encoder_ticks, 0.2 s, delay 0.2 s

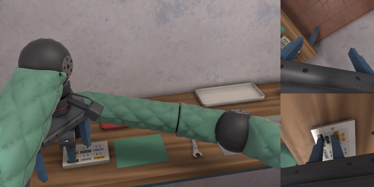R joints 75 21 -63 55 -114 98 -16, 1035 -196 787, 0 0 -100, 71 -71 0, 20. L joints 87 21 -63 92 87 -116 69, 795 2 1059, 0 0 -100, 0 100 0, 110. Torso joints 518. Camera 368 308 1515, 51 -68 -53, -81 -58 -4
2900,2289,1328,2678,749,3162,1867,20,3041,2292,1329,3092,3042,731,2833,110,518

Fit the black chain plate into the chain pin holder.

2905,2289,1328,2680,752,3169,1869,20,3041,2292,1329,3093,3042,731,2833,110,518
